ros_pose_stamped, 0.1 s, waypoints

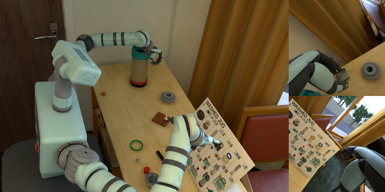R 494 -288 395, 0 1 -100, 100 0 0, 81, tips 13 -26 94, 18 105 94, 3 106 95. L 595 437 263, 3 -4 -100, -96 -27 -2, 23, tips 13 -19 104, 18 -54 105, 3 -55 105. Base. Camera 17 -883 1290, 28 69 -67, 95 -31 7
right_pose: {position: {x: 0.4942, y: -0.2879, z: 0.3951}, orientation: {x: -0.706, y: -0.708, z: -0.002, w: 0.001}}
right_gripper: {position: 0.0806}
right_thumb: {thumb_x: 0.0127, thumb_y: -0.0264, thumb_z: 0.0938}
right_index: {index_x: 0.0180, index_y: 0.1053, index_z: 0.0940}
right_middle: {middle_x: 0.0035, middle_y: 0.1057, middle_z: 0.0948}
left_pose: {position: {x: 0.5949, y: 0.4365, z: 0.2634}, orientation: {x: 0.798, y: -0.602, z: 0.027, w: 0.008}}
left_gripper: {position: 0.0227}
left_thumb: {thumb_x: 0.0125, thumb_y: -0.0194, thumb_z: 0.1043}
left_index: {index_x: 0.0178, index_y: -0.0539, index_z: 0.1050}
left_middle: {middle_x: 0.0029, middle_y: -0.0555, middle_z: 0.1047}
base: {forward: 0.0000, left: 0.0000, turn_left: 0.000}

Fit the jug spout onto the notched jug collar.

right_pose: {position: {x: 0.4939, y: -0.2889, z: 0.3955}, orientation: {x: -0.706, y: -0.708, z: -0.001, w: 0.002}}
right_thumb: {thumb_x: 0.0131, thumb_y: -0.0257, thumb_z: 0.0936}
right_index: {index_x: 0.0180, index_y: 0.1057, index_z: 0.0939}
right_middle: {middle_x: 0.0034, middle_y: 0.1063, middle_z: 0.0953}
left_pose: {position: {x: 0.6050, y: 0.4948, z: 0.2957}, orientation: {x: 0.894, y: -0.447, z: 0.034, w: 0.002}}
left_gripper: {position: 0.0083}
left_thumb: {thumb_x: 0.0145, thumb_y: -0.0409, thumb_z: 0.0978}
left_index: {index_x: 0.0171, index_y: -0.0399, index_z: 0.1000}
left_middle: {middle_x: 0.0033, middle_y: -0.0476, middle_z: 0.1018}
base: {forward: 0.0000, left: -0.0001, turn_left: 0.000}
